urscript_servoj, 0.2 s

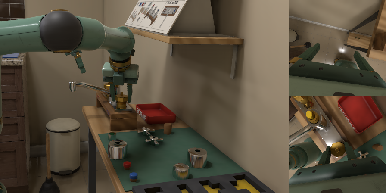R joints 116 43 -106 101 -98 73 -33, 553 -148 98, 13 32 -94, 92 -39 0, 42. L joints 72 68 -48 129 112 -117 -87, 473 309 120, 34 0 -94, 0 -100 0, 110. Torso joints 229. Base. Camera 298 -1183 385, 30 92 -25, 95 -30 4
servoj([2.0284, 0.7548, -1.8519, 1.7671, -1.7020, 1.2662, -0.5673]) # right
rq_move(157) # right
servoj([1.2584, 1.1928, -0.8356, 2.2559, 1.9617, -2.0448, -1.5247]) # left
rq_move(0) # left
set_torso([0.229])
set_base([0.000, 0.000, 0.0000])

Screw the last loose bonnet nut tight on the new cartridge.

servoj([2.0442, 0.7562, -1.8633, 1.8387, -1.8297, 1.2503, -0.1795]) # right
rq_move(181) # right
servoj([1.2578, 1.1933, -0.8351, 2.2552, 1.9613, -2.0440, -1.5262]) # left
set_base([0.000, 0.000, 0.0003])
